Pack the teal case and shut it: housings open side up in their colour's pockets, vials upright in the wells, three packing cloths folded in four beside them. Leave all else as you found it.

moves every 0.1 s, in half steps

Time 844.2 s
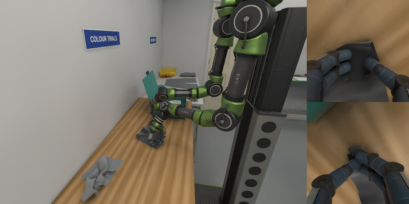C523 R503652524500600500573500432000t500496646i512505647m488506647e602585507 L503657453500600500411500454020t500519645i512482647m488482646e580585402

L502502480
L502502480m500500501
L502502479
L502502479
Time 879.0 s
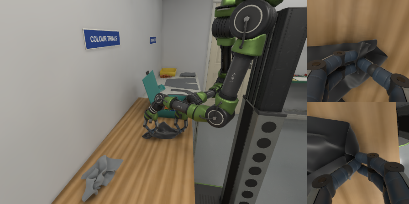C523 R545649479500600499592500462000t500496646i512505646m488505647e629581524 L496647472501600500401501515000t500508642i512491644m488493644e574584408

L501480496
hold
hold
hold
hold
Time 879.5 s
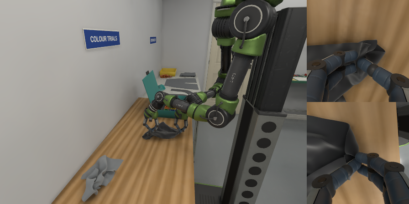C523 R545650479500600499592500462000t500496646i512505646m488505647e629581524 L496643471500600500401500513000t500508642i512491644m488493644e574584408

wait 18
R500486500 L503488495500496500500
R498470501502502499500 L501478491500492500500
R495448504 L497464484500486500500
R489434506500504500500 L496454480500480500500
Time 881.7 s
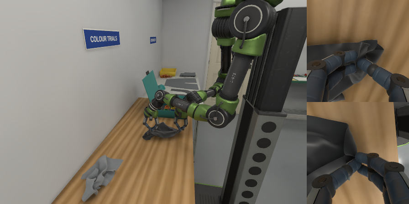C523 R544645479500600500592500461000t500496646i512505646m488505647e629581524 L496641470501600500400500510000t500508642i512491644m488493644e575584407

R486426509500504500500 L493446477500478500500
R482426510 L493444477500478500500
R481428512503502501500 L490446476498478501500
R477430514503504501500 L490446474498476501500
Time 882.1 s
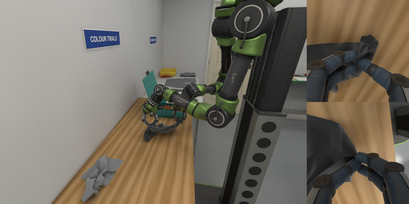C523 R541633481500600500591500460000t500496646i512505646m488505647e629581522 L494632466500600501400500497000t500508642i512491644m488493644e574584408

R475434514 L488446475498476501500
R471438515500506500500 L488446475500476500500
R468442517500506500500 L485446473500478500500
R461444521500508500500 L485446471500478500500
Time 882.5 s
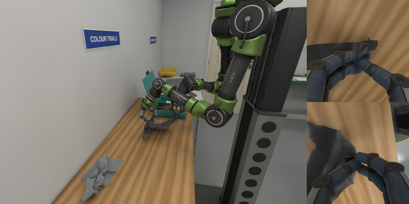C523 R536622484500600500590500457000t500496646i512505646m488505647e626583518 L491623462500600500402500482000t500508642i512491644m488493644e572584409

R455446525 L482446470500478500500
R452448526502506499500 L482448470498478501500
R447448525502506499500 L482448470498478501500
R445450526502508499500 L482448470500476500500
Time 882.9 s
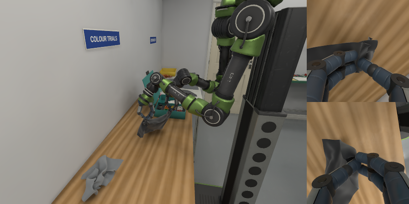C523 R528613488500600500589500454000t500496646i512505646m488505647e619584512 L488614457500600500405500470000t500508642i512491644m488493644e569584410

R443450526500508500500 L481448473500476500500
R445452526500508500500 L481450474500478500500
R446452521500506500500 L483450478500478500500
R447452519501506502500 L488450481500480500500
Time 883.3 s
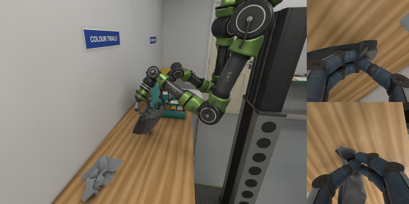C523 R519606492500600500587500450000t500496646i512505646m488505647e608585507 L485606453500600501409500458000t500508642i512491644m488493644e565582412

R447450517503506501500 L489450485500480500500
R447450517 L489452485501482502500
R444452516502504499500 L489452487501482502500
R444452516500504500500 L489452487501482502500
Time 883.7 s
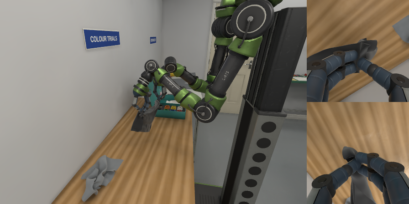C523 R508597496500600501585500447000t500496646i512505646m488505647e596585504 L482597450499600501415500447000t500508642i512491644m488493644e561581415

R444452514501506502500 L490452488501482502500
R444452514501506502500 L490452488501484502500
R443452512501506502500 L493454490501484502500
R445454511500504500500 L493454492501484502500
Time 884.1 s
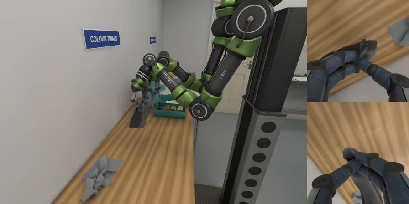C523 R498589498500600501583501445000t500496646i512505646m488505647e583582502 L480589448498600502421499439000t500508642i512491644m488493644e556579417

R452462509500504500500 L496462493501484502500
R463470508 L496470495500488500500
R480482504 L499482498
hold
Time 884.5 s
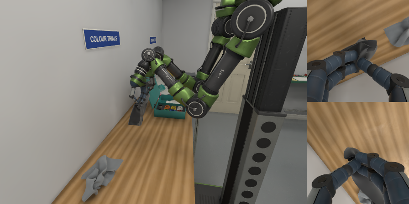C523 R491584499500600501582500443000t500496646i512505646m488505647e574579501 L479584447497600502426499433000t500508642i512491644m488493644e553578419

R500496500
hold
hold
hold
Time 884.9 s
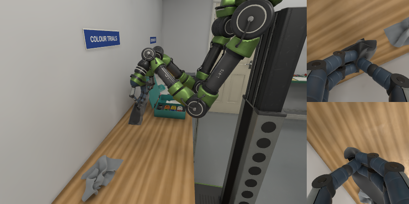C523 R491583500500600501582500443000t500496646i512505646m488505647e574579501 L479583447497600502426499433000t500508642i512491644m488493644e553578419

hold
hold
hold
hold
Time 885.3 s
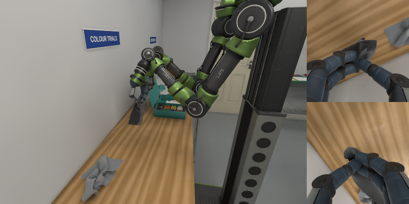C523 R490583500500600501582500443000t500496646i512505646m488505647e574579501 L479583447497600502426499433000t500508642i512491644m488493644e552578419

hold
hold
hold
hold
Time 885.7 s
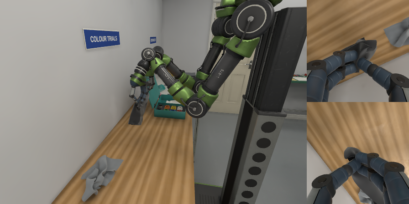C523 R490583500500600501582501443000t500496646i512505646m488505647e574579501 L479583447497600502426499433000t500508642i512491644m488493644e552578419

hold
hold
hold
R496512501 L496510499
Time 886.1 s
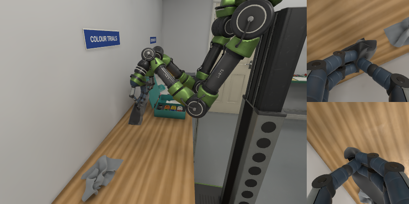C523 R490583500500600501582501443000t500496646i512505646m488505647e574579501 L479583447497600502426499433000t500508642i512491644m488493644e552578419

R490526501 L488526502500502500500
R484548503 L482546504497504499500
R482560504 L482560504497504497500
R490570503 L490570503499506496500
